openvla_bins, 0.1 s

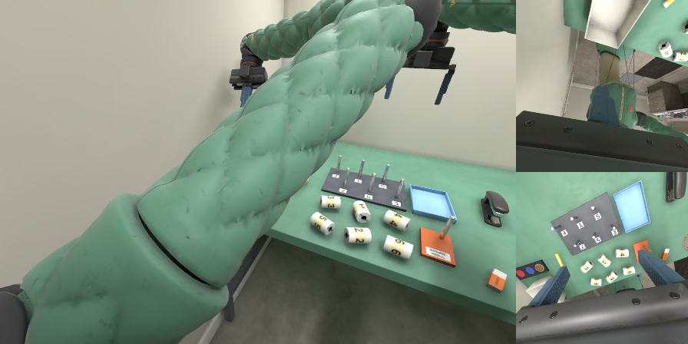R 425 -208 624, 1 87 50, 79 30 -54, 110. L -42 -201 696, -14 97 -18, 95 7 -31, 0. Camera 471, -1 -87 -50

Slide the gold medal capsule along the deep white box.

128 128 128 128 128 128 255 136 135 133 117 128 126 0
